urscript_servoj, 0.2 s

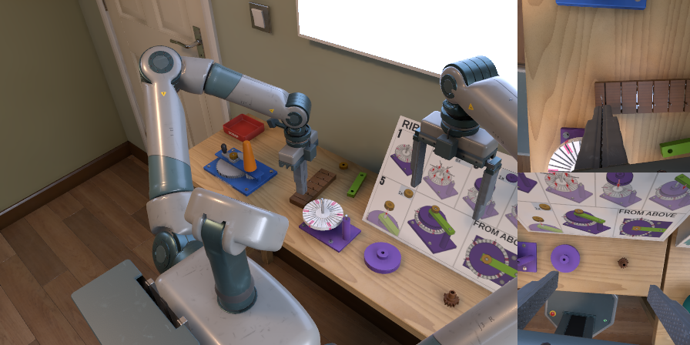R joints 134 26 -98 95 -50 99 -111, 509 -102 275, 0 0 -100, 0 -100 0, 128. L joints -32 135 34 122 -60 66 -23, 482 303 64, 0 0 -100, 96 27 0, 0. Torso joints 477. Camera -167 -434 944, 44 64 -63, 76 -64 -11
servoj([2.3314, 0.4577, -1.7072, 1.6497, -0.8778, 1.7260, -1.9418]) # right
rq_move(0) # right
servoj([-0.5506, 2.3609, 0.5881, 2.1325, -1.0471, 1.1466, -0.4081]) # left
rq_move(255) # left
set_torso([0.477])

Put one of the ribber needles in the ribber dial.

servoj([-0.5147, 2.3924, 0.6367, 2.1227, -0.9778, 1.1880, -0.0479]) # left
